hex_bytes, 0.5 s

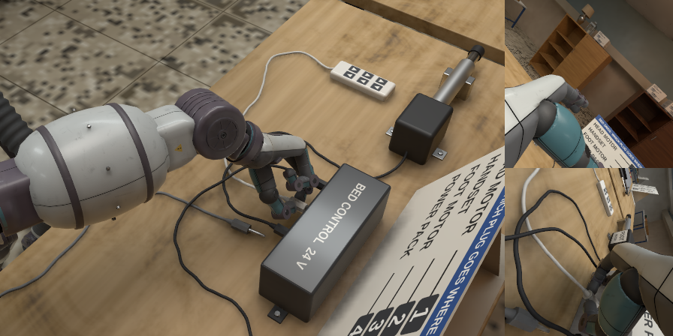R 104 831 660, 42 82 -39, 59 8 80, 3, tips 25 41 133, 28 73 136, 9 56 78. L 24 451 968, 22 22 -95, -98 2 -22, 119, tips 21 13 152, 30 -130 154, 6 -130 154. Camera 871, 2 74 67, 100 -3 0

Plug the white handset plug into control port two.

84A80C7DF7D879E79FEF47FB7858247FF8768228008008008008017FE800800800000800800800800800800800800800
